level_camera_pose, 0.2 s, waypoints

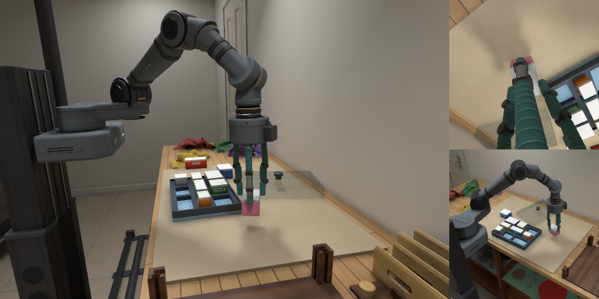R 60 276 672, 2 100 -1, -93 1 -37, 54. Base. Camera 396, -1 23 97, 100 3 0
R515569418502600499407501463054 B500500500

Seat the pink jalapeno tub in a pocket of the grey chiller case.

R507562426501600499409500458046
